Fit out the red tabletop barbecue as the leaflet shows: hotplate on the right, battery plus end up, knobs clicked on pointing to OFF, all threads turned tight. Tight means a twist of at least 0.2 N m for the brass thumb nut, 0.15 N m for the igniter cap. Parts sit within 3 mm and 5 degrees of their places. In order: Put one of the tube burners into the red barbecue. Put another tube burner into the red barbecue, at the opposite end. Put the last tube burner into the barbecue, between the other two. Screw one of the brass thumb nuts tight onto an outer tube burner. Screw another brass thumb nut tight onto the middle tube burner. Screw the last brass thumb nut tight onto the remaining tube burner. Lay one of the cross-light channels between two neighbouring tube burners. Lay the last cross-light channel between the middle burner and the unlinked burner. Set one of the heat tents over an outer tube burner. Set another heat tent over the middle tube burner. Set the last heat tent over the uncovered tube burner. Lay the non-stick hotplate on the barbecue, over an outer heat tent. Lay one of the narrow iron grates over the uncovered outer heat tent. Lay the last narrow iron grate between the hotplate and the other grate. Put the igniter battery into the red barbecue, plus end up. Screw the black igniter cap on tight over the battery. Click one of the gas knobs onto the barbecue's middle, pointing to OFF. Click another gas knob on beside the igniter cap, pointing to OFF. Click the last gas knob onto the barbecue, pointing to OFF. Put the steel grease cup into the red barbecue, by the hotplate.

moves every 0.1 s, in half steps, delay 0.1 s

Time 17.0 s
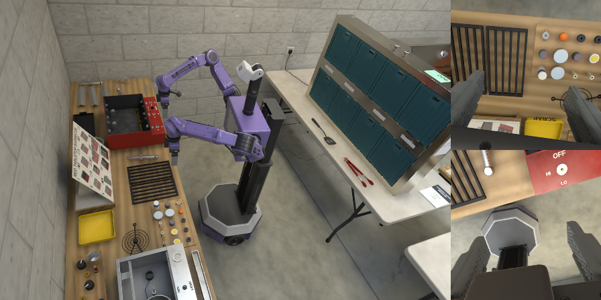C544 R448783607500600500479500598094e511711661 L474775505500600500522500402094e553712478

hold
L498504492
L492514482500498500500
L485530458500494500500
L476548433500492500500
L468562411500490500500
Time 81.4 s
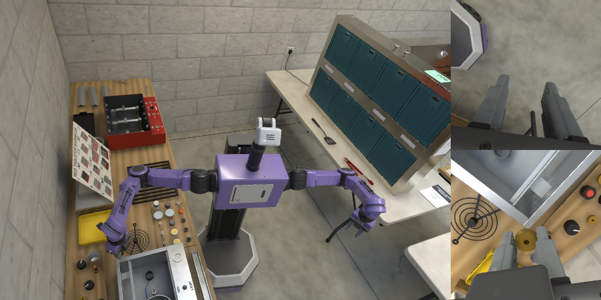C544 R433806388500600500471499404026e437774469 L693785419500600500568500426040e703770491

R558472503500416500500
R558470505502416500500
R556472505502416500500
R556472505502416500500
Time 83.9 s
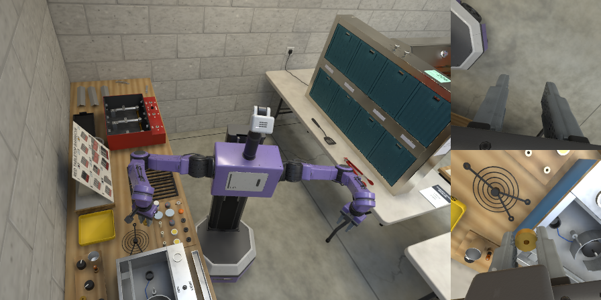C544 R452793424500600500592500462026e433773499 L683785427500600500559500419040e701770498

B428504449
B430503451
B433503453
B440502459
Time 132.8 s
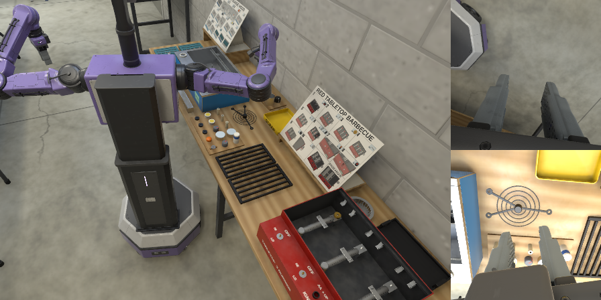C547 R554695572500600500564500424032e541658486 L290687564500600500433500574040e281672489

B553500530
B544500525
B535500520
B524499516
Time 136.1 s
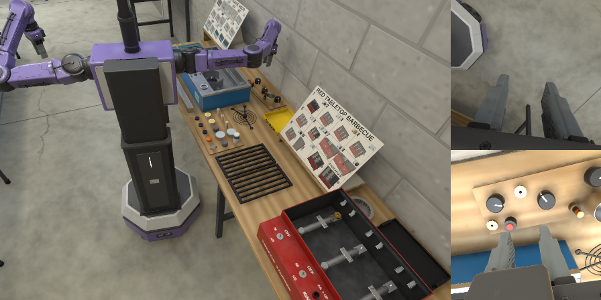C547 R571718637500600500542500409032e539665559 L280687576500600500426500567040e277672502

hold
hold
R502510502500500500504
R505524505
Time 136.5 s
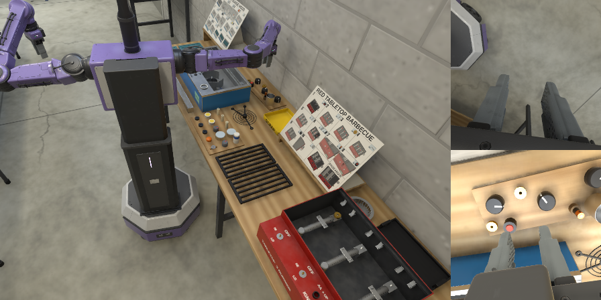C547 R571719637500600500542500409032e539665559 L280687576500600500426500567040e277672502

R513550510
R520572517
R526592519
R528596521
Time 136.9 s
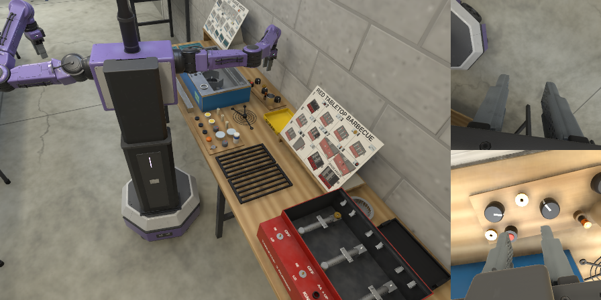C547 R573728639500600500542500409036e539666562 L280687576500600500426500567040e277672502

R522586517
R517570512
R509546507
R506528503
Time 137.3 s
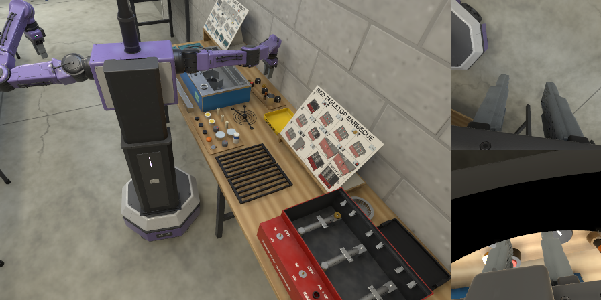C547 R577742642500600500542500409036e537669570 L280687576500600500426500567040e277672502

R502514500
hold
hold
hold
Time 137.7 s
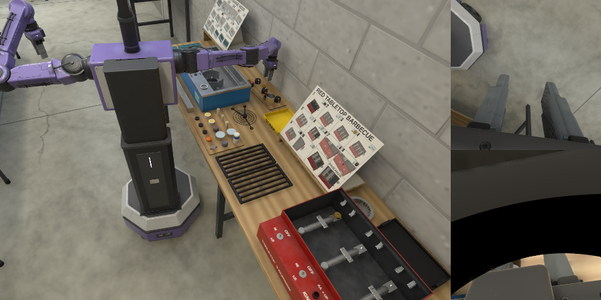C547 R578745642500600500542500409036e537670571 L280687576500600500426500567040e277672502

R490490497
R483488494
R483518494
R487560494
R494580497
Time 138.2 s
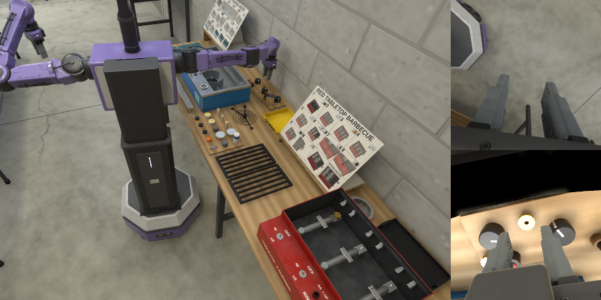C547 R575744641500600500542500409036e537669569 L280687576500600500426500567040e277672502

R498570500
R500548500
R500532498
hold
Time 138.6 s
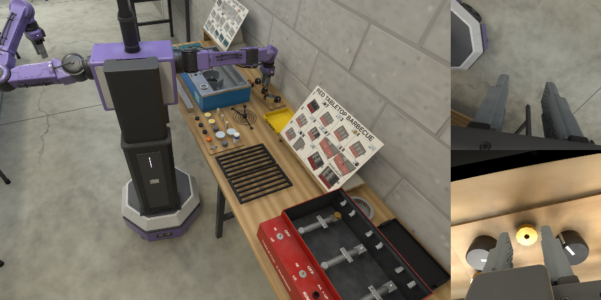C547 R575757641500600500542500409036e536672572 L280687576500600500426500567040e277672502

hold
hold
hold
R500500500
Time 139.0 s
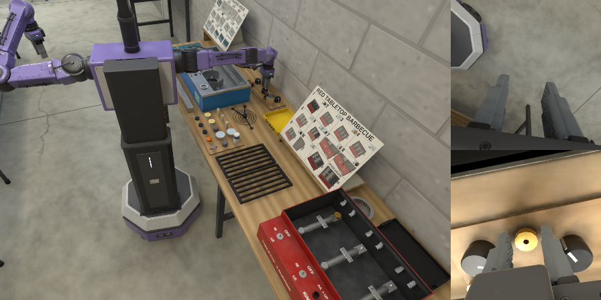C547 R575759641500600500542500409036e536672573 L280687576500600500426500567040e277672502

R500500500500500500485
hold
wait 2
R498498500
R498484500
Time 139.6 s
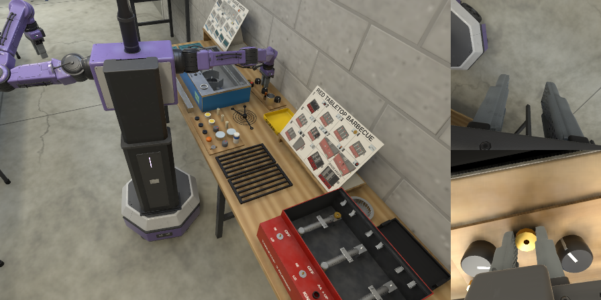C547 R575759641500600500542500409025e536672573 L280687576500600500426500567040e277672502

R500464500
R500428500
R496398498500496500500
R488376497500484500500
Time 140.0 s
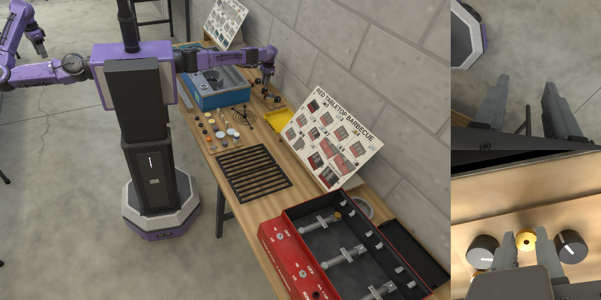C547 R575754641500600500542500409025e537671571 L280687576500600500426500567040e277672502

R479372493500470500500
R463388491498448500500
R451408488498432500500
R441434487498420502500e502482464
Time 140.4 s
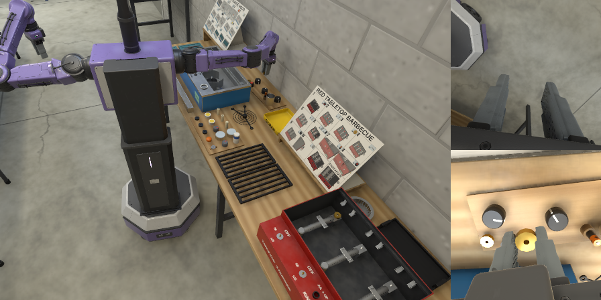C547 R572733640501600501555500417025e539667563 L280687576500600500426500567040e277672502

R439452487498416502500e504486466
R439464487498416502500
R439468487498416500500
R439468487498416500500
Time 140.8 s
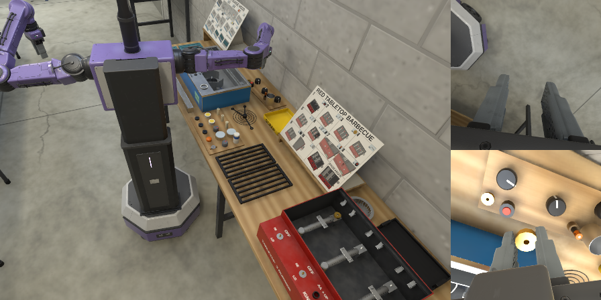C547 R562723638501600501588500452025e540665556 L280687576500600500426500567040e277672502

R439468485500414500500
R439468487500414502500
R439468487500414502500
R439468487498416502500
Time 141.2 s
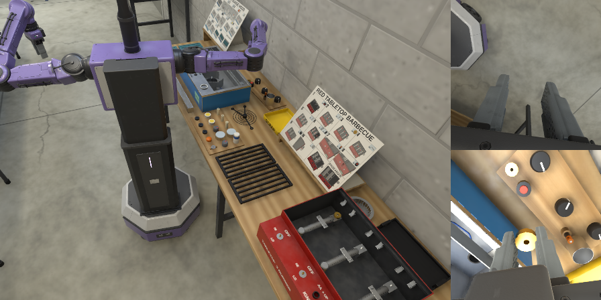C547 R551717635501600501600499500025e540665552 L280687576500600500426500567040e277672502

R439468487498416500500
R439468487498416500500
R439468487498416500500
R441468485498416500500
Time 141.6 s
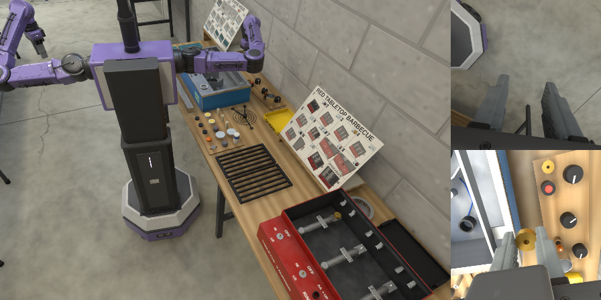C547 R541711633501600501587499549025e540665549 L280687576500600500426500567040e277672502

R441468485500418502500
R441468485500418502500
R439468487500418502500
R439468487498416500500
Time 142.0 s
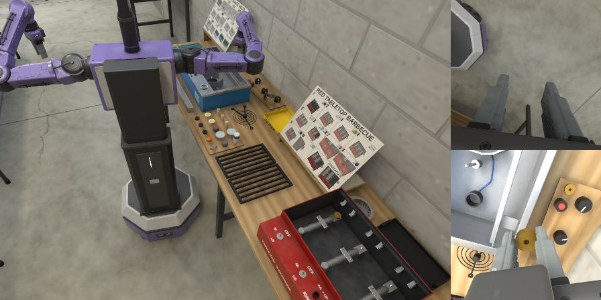C547 R531706631500600501553499585025e540666548 L280687576500600500426500567040e277672502

R441468487500416500500
R441468487500416500500
R441468487500418500500
R441468487498418500500
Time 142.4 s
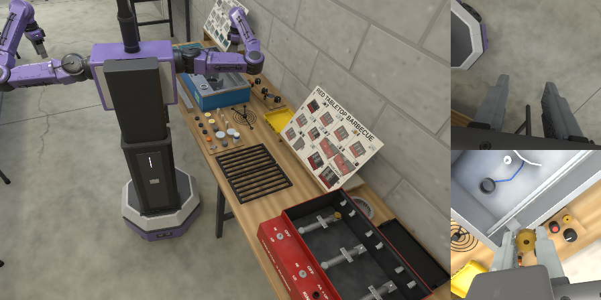C547 R520700628500600501505499600025e540667549 L280687576500600500426500567040e277672502

R441468487498420500500
R447472488500426500500
R455480489500438500500
R471494492500458500500
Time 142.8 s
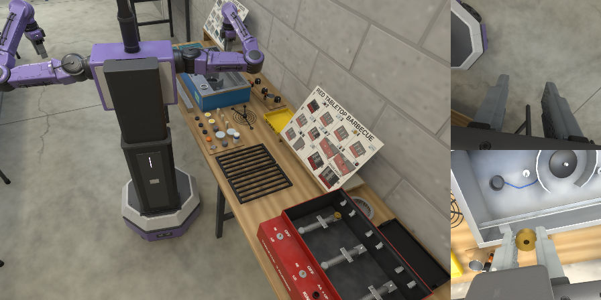C547 R510695626500600500458500591025e540667552 L280687576500600500426500567040e277672502

R484508496500476500500
hold
hold
hold
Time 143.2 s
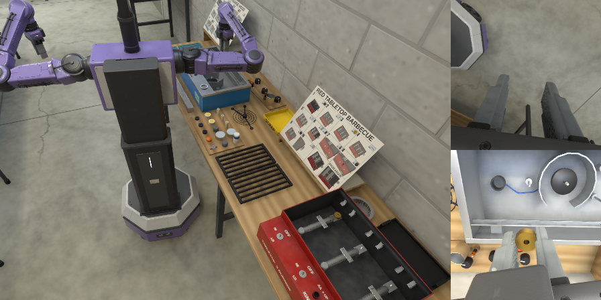C547 R506695625501600500440500580025e540668553 L280687576500600500426500567040e277672502

hold
B498500500
R500500500 B491500500
B481500499
B469500499
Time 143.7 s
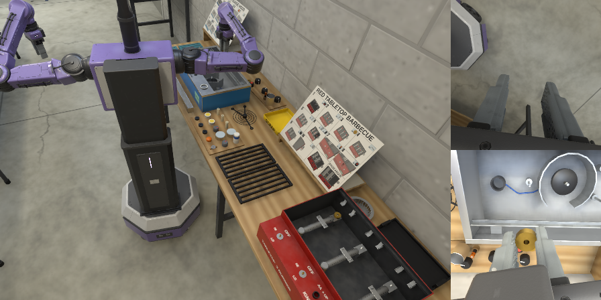C547 R506695624500600500441500580025e540668552 L280687575500600500426500567040e278672501

B459500498
B450500498
B443500497
B436500497
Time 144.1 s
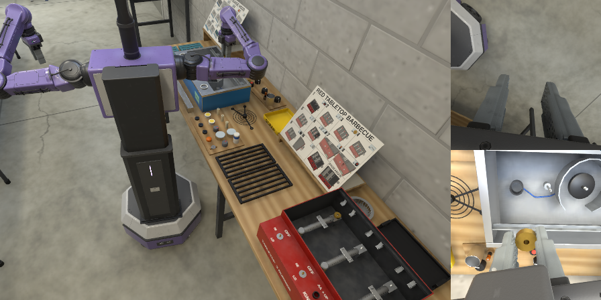C547 R510695609500600501441500581025e544668537 L284687561500600500426500567040e281672487

B430500497
B427500497
B425500497
B425501497
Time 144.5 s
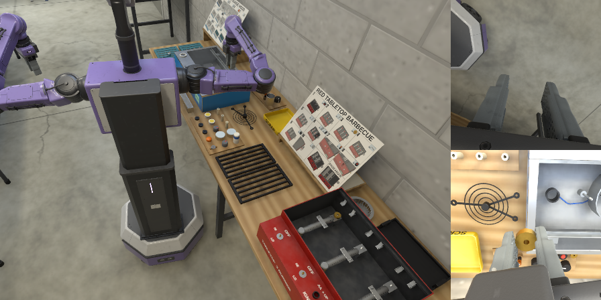C547 R516695582500600501441500581025e550668510 L290687535500600500426500568040e287672462

B426501497
B430500499
B434500501
B441500499
